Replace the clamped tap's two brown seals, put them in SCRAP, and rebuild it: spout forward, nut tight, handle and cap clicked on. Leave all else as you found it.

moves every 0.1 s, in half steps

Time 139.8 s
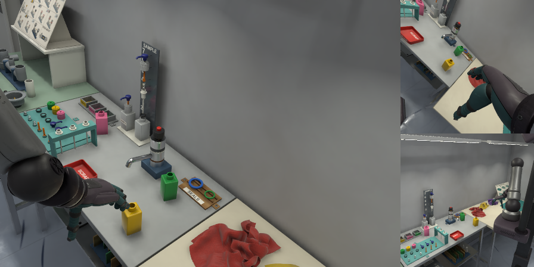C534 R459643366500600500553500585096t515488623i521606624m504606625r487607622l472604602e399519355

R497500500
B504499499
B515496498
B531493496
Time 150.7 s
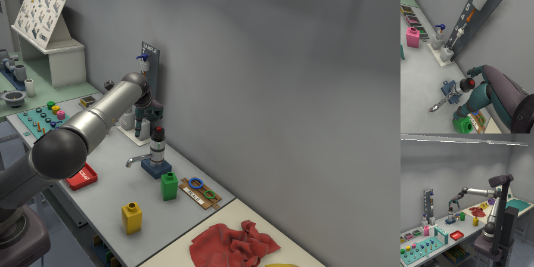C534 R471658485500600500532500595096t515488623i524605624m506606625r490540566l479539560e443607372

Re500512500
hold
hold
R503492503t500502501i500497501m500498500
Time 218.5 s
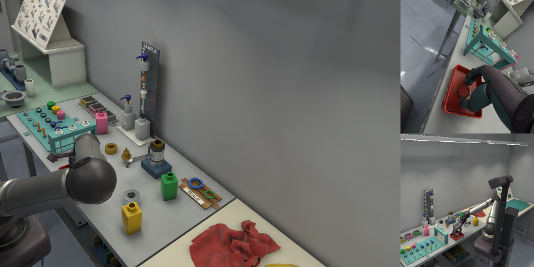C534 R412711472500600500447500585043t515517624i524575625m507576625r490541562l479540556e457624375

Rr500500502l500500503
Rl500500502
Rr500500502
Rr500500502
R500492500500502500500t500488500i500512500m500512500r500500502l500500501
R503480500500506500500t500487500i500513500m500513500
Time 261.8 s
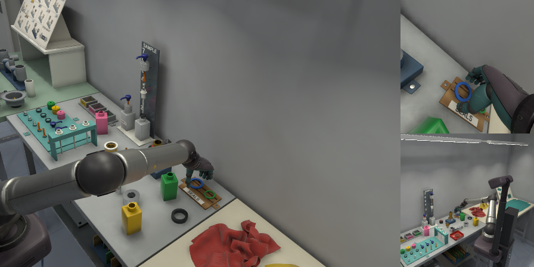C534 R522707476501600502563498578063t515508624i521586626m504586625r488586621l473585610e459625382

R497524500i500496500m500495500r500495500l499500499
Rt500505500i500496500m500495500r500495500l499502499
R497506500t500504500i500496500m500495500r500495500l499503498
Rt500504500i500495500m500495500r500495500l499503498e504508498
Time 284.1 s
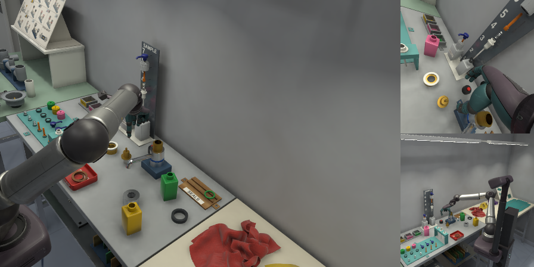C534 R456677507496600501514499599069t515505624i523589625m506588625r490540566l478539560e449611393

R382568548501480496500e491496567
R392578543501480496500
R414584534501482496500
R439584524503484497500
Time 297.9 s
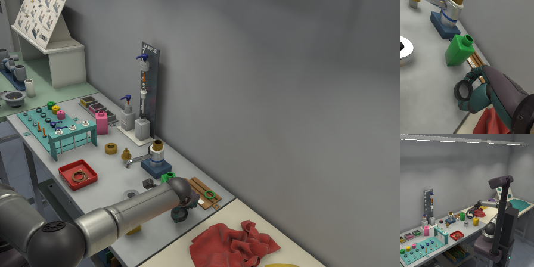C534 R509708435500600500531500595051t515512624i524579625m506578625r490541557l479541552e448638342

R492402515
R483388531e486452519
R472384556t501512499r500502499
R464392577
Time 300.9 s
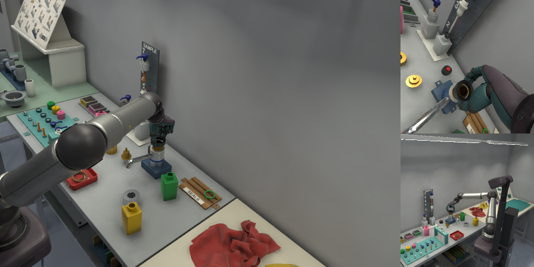C534 R483679496504600497531501595051t515512624i524579625m506578625r490543556l478542551e449611387

R499512499
R499512499
R499512499
R499512499
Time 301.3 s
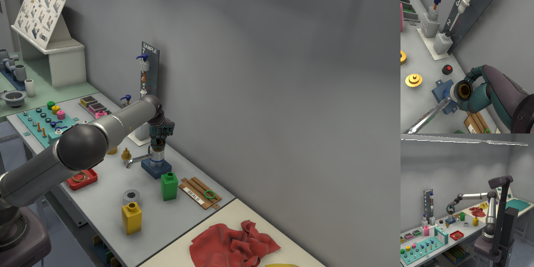C534 R483681496504600497531501595051t515512624i524579625m506578625r490543556l478542551e449611387

R499512499
R499512499
R499514499
R499514499
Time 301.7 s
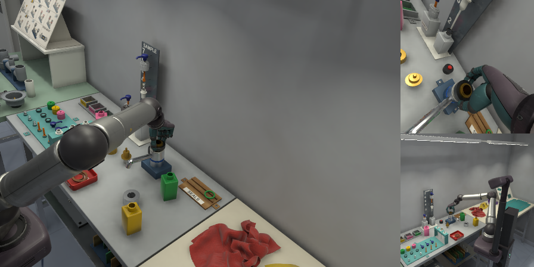C534 R483683496504600497531501595051t515512624i524579625m506578625r490543556l478542551e450612387

R499512499
R499508499
hold
hold
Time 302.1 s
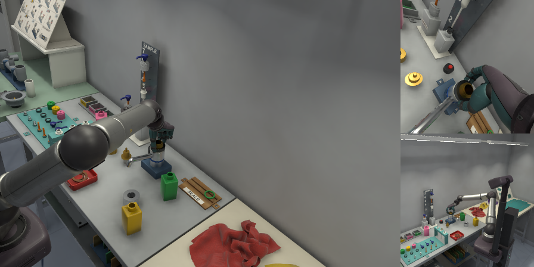C534 R483685496505600498531501595052t515512624i524579625m506578625r490543556l478542551e450612387

Rt501509499i499495500m500495499
Rt500503500i500498500m500498500
R499500499t500499500i500501500m500501500
Rt500499500i500502500m500502500
Ri500501500
Rt500498500i500503500m500503500
Rt500494500i500506500m500507500r500499502l500499501
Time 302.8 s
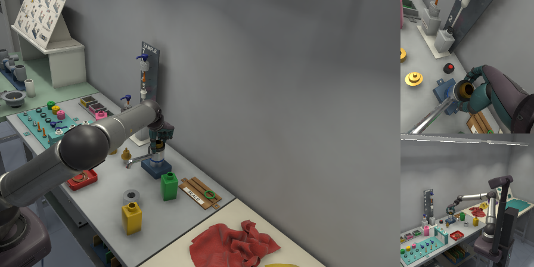C534 R483685496504600497531501595055t515510624i524581625m506580625r490543556l478542551e450612388

Ri500506500r500496503l501497503
Rt500498500r500499505l501498505
Rr500499504
R499496499r500501505l500500502
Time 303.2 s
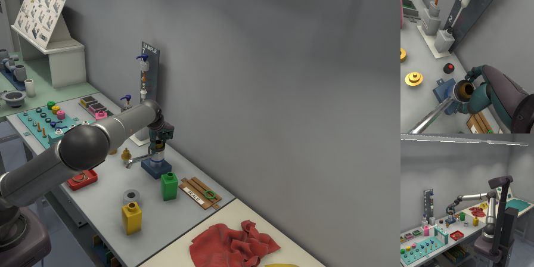C534 R483685496504600497531501595066t515506624i524587625m506587625r490541561l479539555e450612388

R499486499r500499505l500500502
R499472499t500506500i499494500m500495500l500500504
R501454496500502500500e495494493
R507440493500504500500m500495500r500500501
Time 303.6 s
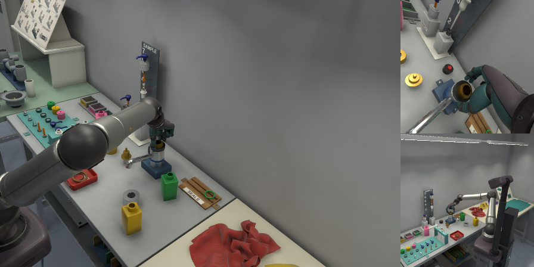C534 R483682496504600498531501595058t515510624i524582625m506583625r490540565l478539559e449611387

R526442480501506501500i500499500m500499500
R550452464501510501500t501507500i500497500m500497500r500500499l501500499
R577474446503514503500t500502500i500499500m500499500r500500501l501500500
R597492433501516501500t500506500i500496500m500497500r500500499l500500499e513522464
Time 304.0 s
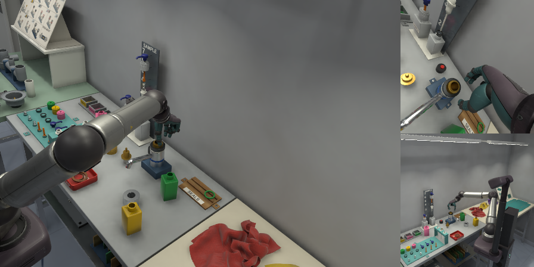C534 R489674491504600498536501593050t515515624i523580625m506580625r490540565l479539559e448611384

R608512427503518503500t500498500i500501500m500500501r500500501l500500501e520532462
R610526424503518500500e523536465
R610538424503520500500m500501500e525538469
R607546424503520500500e525540472
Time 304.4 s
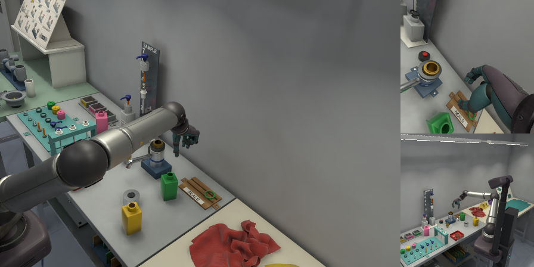C534 R505676481503600499544500590051t515514624i523580625m506580626r490540566l479539560e452616378

R603556429503520500500e530544476
R601564429503520500500
R592574435503518500500
R584580441501518501500
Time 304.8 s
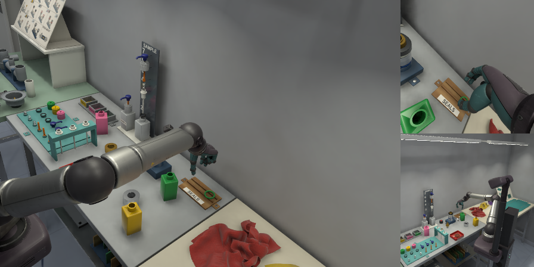C534 R524687468502600501555498584052t515514624i523580625m506580625r490540566l479539560e457624374

R565580454501516501500
R546574466503514500500
R524560482501510499500
R512546489501508499500
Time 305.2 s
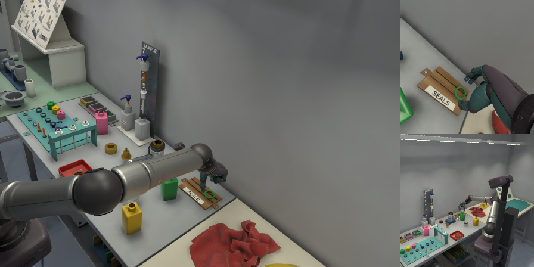C534 R534700462501600502562498579052t515513624i523580625m506580625r490540566l479539560e460630373

R503526497
hold
hold
hold
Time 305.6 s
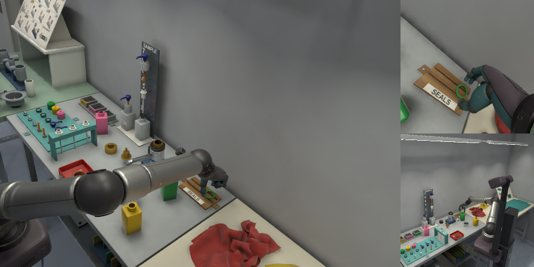C534 R534703461502600502563498577052t515513624i523580625m506580625r490540566l479539560e461631373

hold
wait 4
R501502501
R504508504
R506520505e512522505
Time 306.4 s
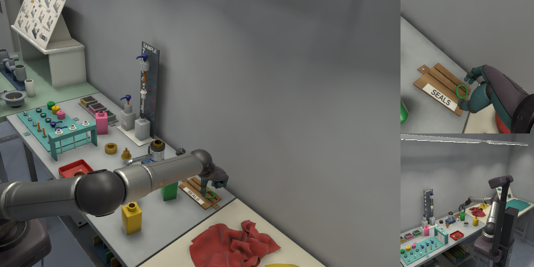C534 R535704462502600502563498578052t515513624i523580625m506580625r490540566l479539560e461631374

R507528504t500505500i500495500m500495500
R504530501
R500526500t500505500i500495500m500495500
R497518500t500504500i500495500m500495500
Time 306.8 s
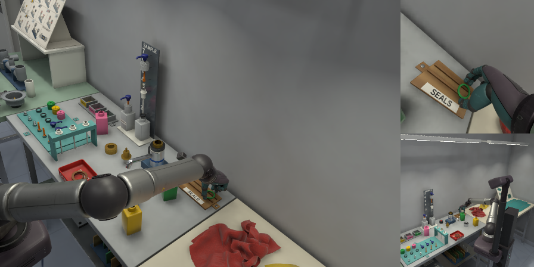C534 R536709462501600502563498578042t515518624i523575625m506575625r490540566l479539560e463634374

R497508500t500504500i500495500m500495500
Rt500504500i500496500m500495500
Rt500499500i500496500m501500500
Rt500503500i500499500m500499500
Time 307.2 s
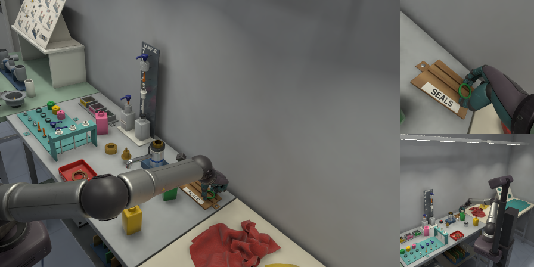C534 R536710462502600502563497578037t515519625i524571625m506572625r490540566l479539560e463635374

Rt500509498i500497499m500496498r500500498l500500498
Rt501516497i499495499m500493498r500500497l501500497
Rt501516497i499493499m500493498
Rt501516497i499492499m500492498r500500497l501501497
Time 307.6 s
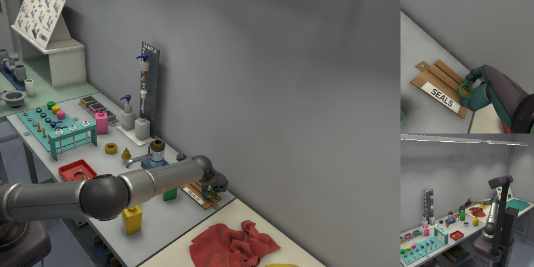C534 R536710462502600502563498577034t515522624i523571625m506572625r490540564l479539557e463635374

Rr500500497
R497492500500498500500i499492498l500500498
R496480499r500500497l500500498
R489458504500494500500
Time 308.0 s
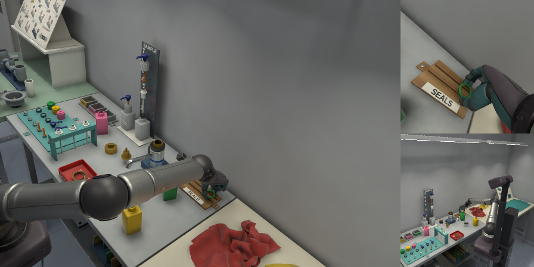C534 R535709462501600502563498578034t515522624i524571625m506571625r490540560l479540554e463635374

R477432511500490500500r500501497l500501498
R459412525500486500500
R437404538500484500500r500501498l500501498e476456500
R419404549500482500500e473452503
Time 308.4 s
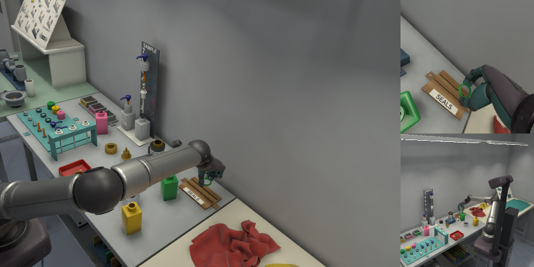C534 R529695467501600502557498582034t515522624i524571625m506571625r490541558l478541552e460630374

R407410557500482500500e472452507
R400420561500482500500r499501499l500501499e471452512
R393430566500482500500e473454516
R389438568500482500500
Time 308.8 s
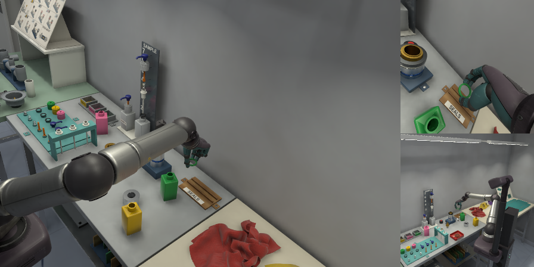C534 R513682477502600502548497588034t515522624i524571625m506571625r490542557l478542551e455621375

R385446569500482500500r500502499
R385454569500480500500
R382462569500480500500e480470528
R391474566501482501500
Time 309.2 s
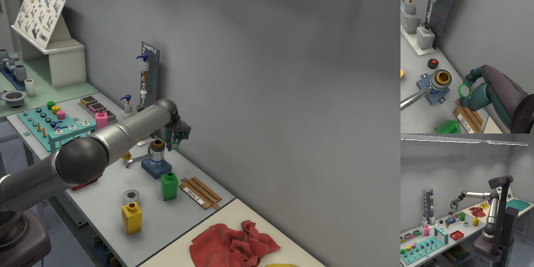C534 R494675488502600502538497592034t515522624i524571625m506571625r490543556l478542551e451614379

R404486557501486501500
R426500544500488500500
R448512529
R471516514500494500500
